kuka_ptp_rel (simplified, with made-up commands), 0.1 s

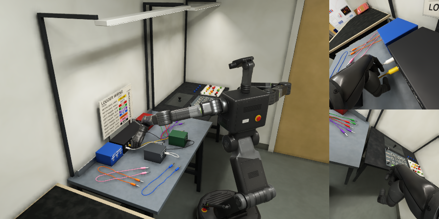R joints 80 68 -86 120 61 -56 40, 445 -243 999, 0 0 -100, 94 34 0, 16, tips 17 25 106, 17 69 108, 6 43 74, -10 40 66, -22 39 60. L joints 56 76 -83 73 54 -83 145, 326 689 853, 14 15 -98, 69 -73 -2, 9, tips 18 -30 106, 18 -64 108, 7 -43 74, -10 -40 66, -21 -39 59. Torso joints 356. Base. Camera -1291 1092 1947, 84 -34 -43, -38 -93 -1

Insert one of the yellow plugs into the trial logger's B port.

R: GRIP(15.7)
L: PTP_REL {A1 -0.23, A2 0.49, A3 0.02, A4 0.77, A5 0.04, A6 0.59, A7 0.64}
